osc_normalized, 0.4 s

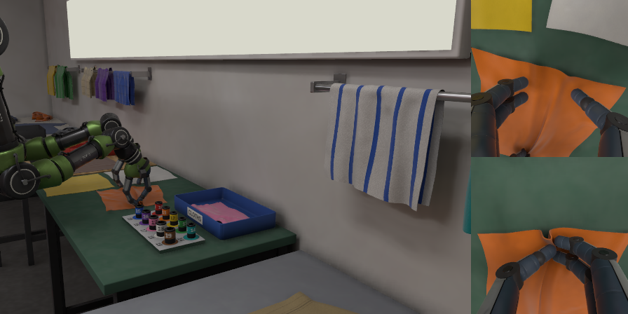R 524 -85 16, 0 0 -100, -100 2 0, 0, tips 0 0 143, 12 15 145, -12 10 146. L 558 105 35, -5 0 -100, 100 1 -5, 58, tips 0 38 146, 12 -37 147, -12 -37 146. Base. Camera 18 -1484 487, 53 82 -21, 84 -54 0

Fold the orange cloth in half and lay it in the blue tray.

[0.000, 0.000, 0.000, 0.000, 0.000, 0.000, 1.00, 0.000, 0.000, 0.000, 0.000, 0.000, 0.000, 0.000, 0.000, 0.000, -0.131, 0.001, -0.029, 0.001, -0.053, 0.001, 0.08, 0.000, 0.000, 0.000, 0.000, 0.000, 0.000, 0.000, 0.000, 0.000, 0.000, 0.000, 0.000]
